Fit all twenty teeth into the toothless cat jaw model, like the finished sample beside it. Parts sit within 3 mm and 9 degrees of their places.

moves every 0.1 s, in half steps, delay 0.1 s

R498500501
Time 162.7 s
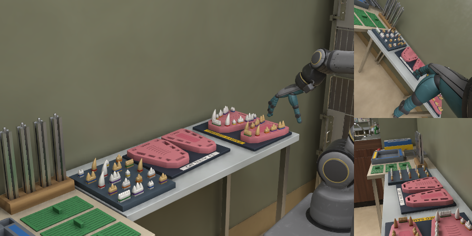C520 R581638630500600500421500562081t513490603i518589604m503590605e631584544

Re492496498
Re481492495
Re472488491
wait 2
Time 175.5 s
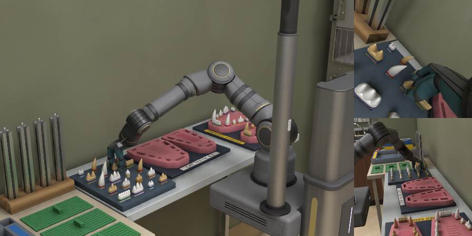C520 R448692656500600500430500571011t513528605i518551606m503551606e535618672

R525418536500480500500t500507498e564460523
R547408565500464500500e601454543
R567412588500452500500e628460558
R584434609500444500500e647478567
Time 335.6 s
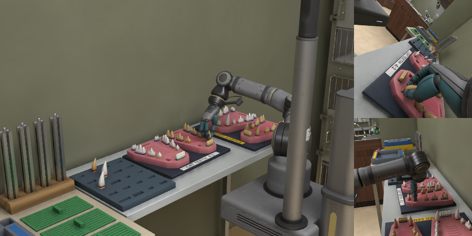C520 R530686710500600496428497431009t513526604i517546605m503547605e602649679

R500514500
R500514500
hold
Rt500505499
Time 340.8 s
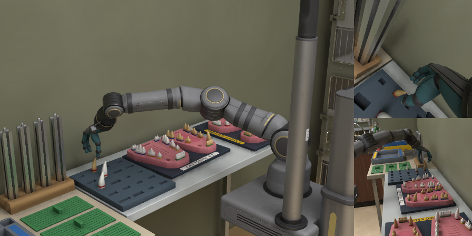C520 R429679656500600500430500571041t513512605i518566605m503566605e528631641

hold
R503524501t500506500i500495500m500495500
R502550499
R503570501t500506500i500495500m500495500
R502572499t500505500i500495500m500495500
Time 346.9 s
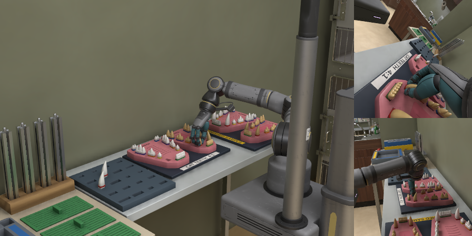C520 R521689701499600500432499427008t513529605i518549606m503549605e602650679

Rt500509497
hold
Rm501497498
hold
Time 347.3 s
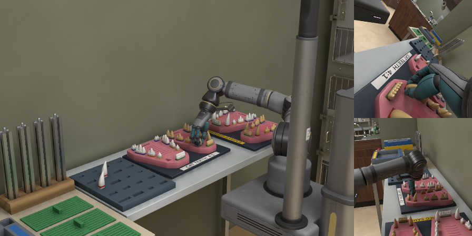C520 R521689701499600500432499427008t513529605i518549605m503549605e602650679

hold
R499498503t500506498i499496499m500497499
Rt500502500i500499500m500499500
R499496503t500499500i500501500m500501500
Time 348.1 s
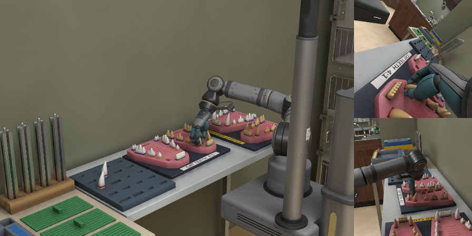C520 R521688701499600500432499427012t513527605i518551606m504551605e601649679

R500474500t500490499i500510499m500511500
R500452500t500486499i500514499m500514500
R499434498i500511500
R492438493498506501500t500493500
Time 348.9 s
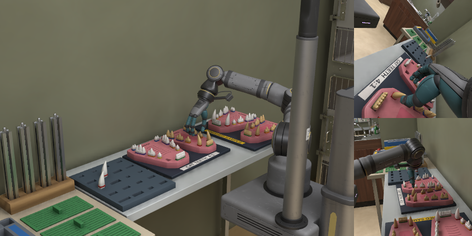C520 R517677699499600499425499434043t513511604i518566606m503567605e601644679

R382498420500566500500
R373500412498570501500e467444496
R366500408498572501500e447428492
R364500405498572501500e427414485
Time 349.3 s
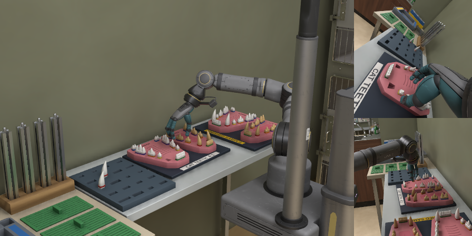C520 R500677687500600500407500463043t513511605i518566606m504567605e599638678

R364500405499572503500e405400472
R364500405499572503500e384392456
R364500405499572503500e367396438
R363498406501572502500e352410424
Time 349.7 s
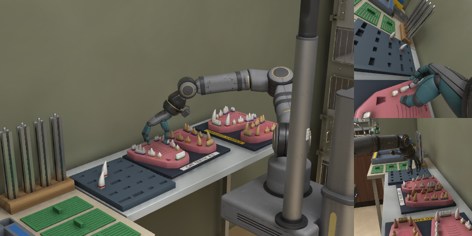C520 R479677673501600500400501500043t513511605i518566606m504567605e586624675

R364496408501574502500e346434413
R362492409502574503500e340462407
R365492409502574503500e341492405
R370494415502572503500
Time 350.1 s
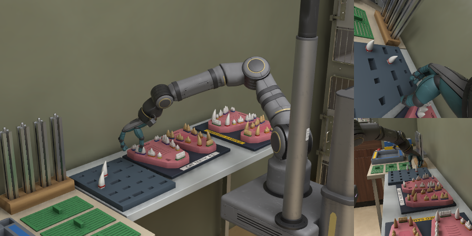C520 R459678660501600499407501537043t513511605i518566606m504567605e563613664

R384500424502568503500
R411504438502556503500
R439506454501542502500
R466506473503526501500
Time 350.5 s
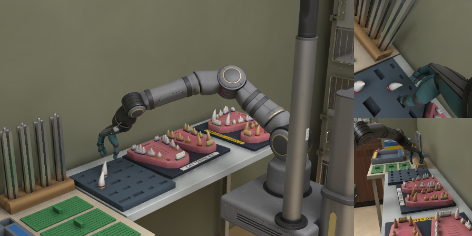C520 R442678648500600499424501565043t513511605i518566606m504567605e541617650

hold
hold
hold
hold
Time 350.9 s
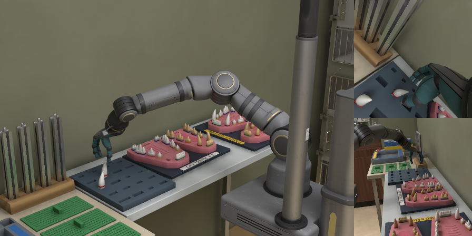C520 R439678646500600500430500571043t513511605i518566606m504567605e536620645

R501498502
R501502502t500504500i500497500m500497500e502512499
R500524500t500506500i500495500m500495500
R500550500i500494500
R500566500t500505500i500494500m500495500
R501572502t500504500i500494500m500495500
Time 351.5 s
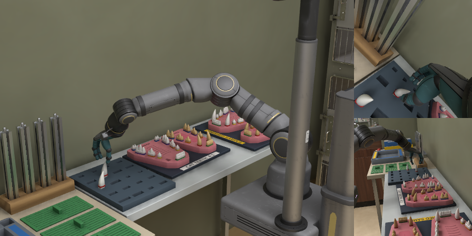C520 R439681646500600500430500572034t513516605i518562606m504563605e535622645

R502556499t500504500i500494500m500495500
R503538501t500504500i500493500m500495500
R503520501t500504500i500493500m500495500
R501508502t500505500i500493500m500495500
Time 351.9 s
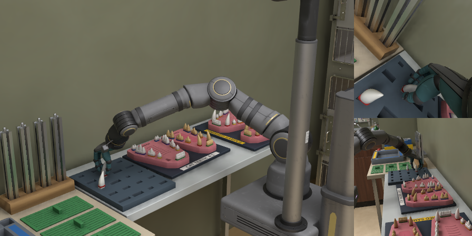C520 R439691646500600500430500572023t513520605i518555606m504557605e534625645

Rt500505500i500493500m500495500
Rt500505500i500493500m500495500
Rt500501500i500496500m500495500
Ri499498499m500495500
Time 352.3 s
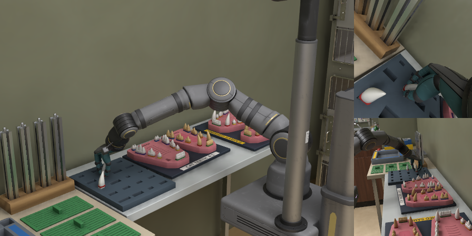C520 R439692646500600500430500572013t513524605i518549607m504551605e533625645

Rm500495500
Rm500497500
R503498501t500507498i500493498m500500499
R503486501t500511498i500491498m500499499
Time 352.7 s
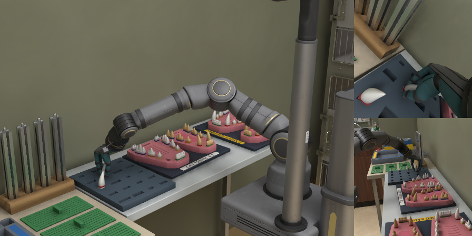C520 R438692646500600500430500572012t513523605i517548606m504547606e533625645

R506470503500496500500
R518442511500486500500t500509498m500497499
R533420520500474500500e552454535
R557420534499456498500
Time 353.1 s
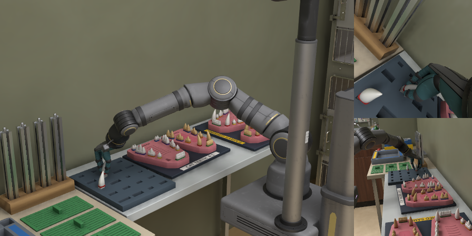C520 R439688646500600500429500570010t512525605i518547607m503548606e535623646

R580432546499440498500t502509497
R600458558499430498500
R610476563500424500500e639478586
R617490567498422501500
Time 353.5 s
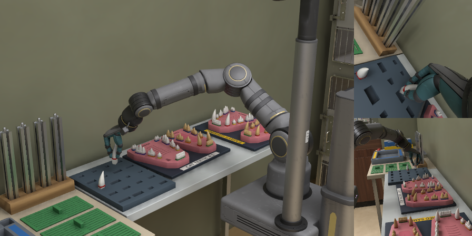C520 R449678652500600500413500549010t512525605i518546606m503548606e549615655

R618496568498420501500
R621498569498420501500
R619496570498420501500e628582581
R619496570498420501500e619598570
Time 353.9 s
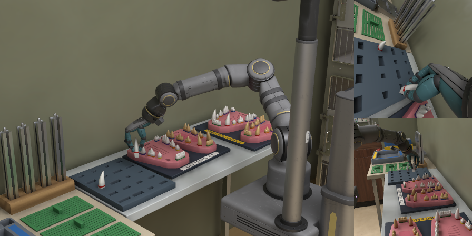C520 R467677662501600500401501511010t512525605i518546606m503548605e570617668

R619496570498420501500e604604556
R620496572498420501500e586600541
R619500570498420501500e573590527
R611512565498422501500e550582519
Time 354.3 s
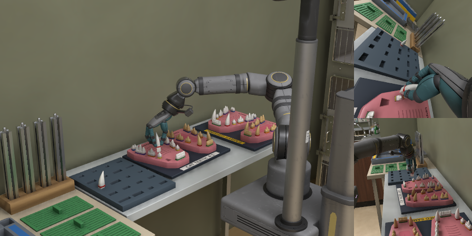C520 R484677672501600500405501470010t512525604i518546606m503548605e586631677

R600526558498426501500
R579536545497438499500
R557540532499454498500
R533530518499472498500
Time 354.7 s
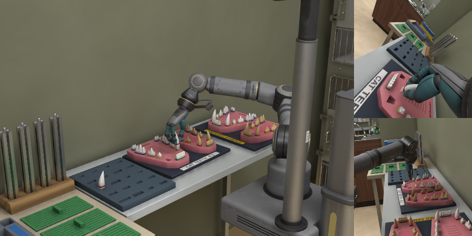C520 R500679681499600500423500436010t512525604i518546606m503548605e594642679

hold
hold
hold
hold
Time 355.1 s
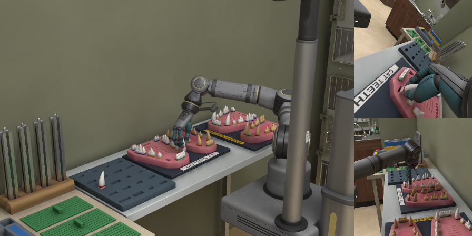C520 R504683683500600500431500428010t512525604i518546606m503548605e594645680

R500500500t503509498m500497498
hold
hold
R499500498
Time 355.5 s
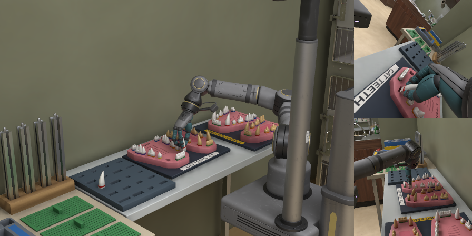C520 R504683683500600500431500428010t513525605i518546606m503547605e594645680

hold
Rt501507499i499494498m500499500
hold
hold
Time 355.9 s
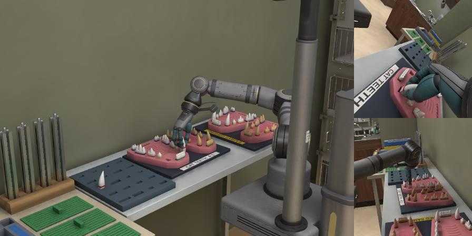C520 R504683683500600500431500428010t513524605i518547607m503547605e594645680

hold
hold
R499500498496502498500
R496502498495504496500
R496504498495506496500
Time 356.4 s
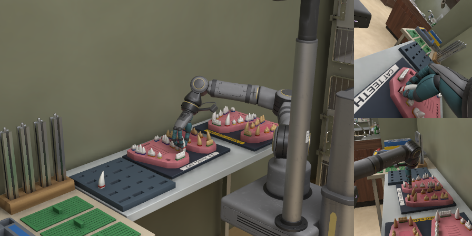C520 R504683683500600500431500428010t513524605i518547607m503547605e594645680

R499508498496504498500
R499512498
R500514500
R500514500
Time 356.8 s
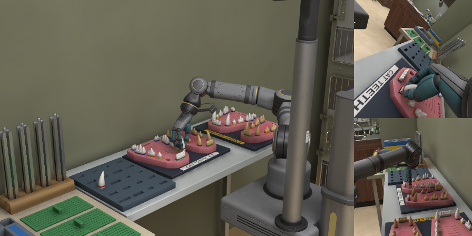C520 R504684682502600497429500429010t513524605i518547607m503547605e593645680

R500514500
R500514500t500507498
R500514500
R500514500
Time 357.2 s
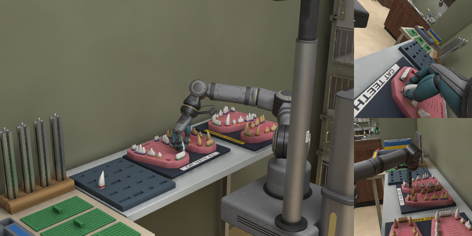C520 R504686682502600497429499429010t513524605i518547607m503547605e593646680

R500514500
hold
hold
hold
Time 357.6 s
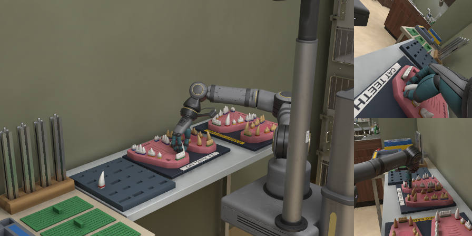C520 R504689682502600497429499429010t513524605i518546606m503547605e593647680

Rt500505499i499496499
R501500502t500502500i500499500m500499500
R501498502t500499500i500501500m500501500
Rt500499500i500501500m500502500
R500496500t500498500i500502500m500503500
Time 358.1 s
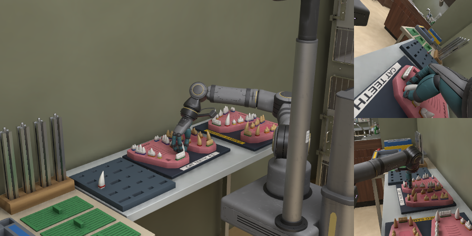C520 R504689682502600497429499429012t512523605i518547607m503548605e593647680

R500494500t500498500i500503500m500503500
R500486500t500495500i500507499m500507500
R500474500t501491500i500514499m500511500
R500448500t501487499i500517499m500515500e493484500
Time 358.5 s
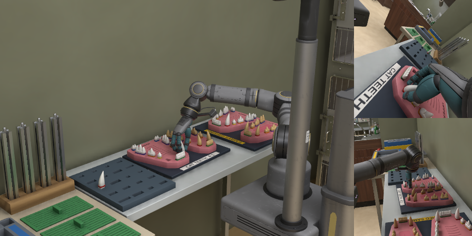C520 R504687682502600497429499429020t512520605i518552606m503553605e593646680

R497424499t500492499e494474497
R490412494500508500500t500497499e493466495
R476418486500518500500t500501500
R449440472500536500500
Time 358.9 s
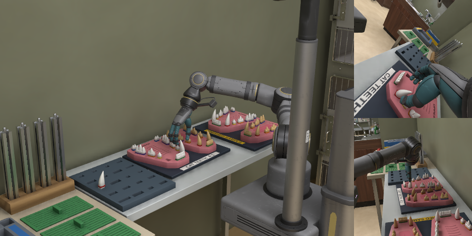C520 R503677682502600497428500430043t513511604i518567606m503566605e593643680

R423464454500552500500
R397484437503566501500e467444487
R382494423503574501500
R374498413503578501500
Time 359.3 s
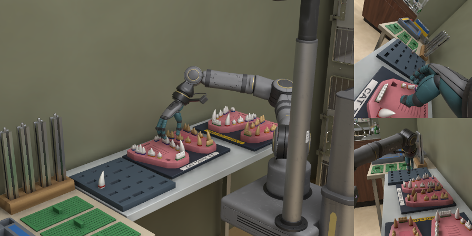C520 R492671676502600498412501452042t513512605i518567606m503566605e589636678

R372500405501580502500
R373500400501580502500e399394433
R376500396502580503500e386398414
R378500393502580503500e376410396
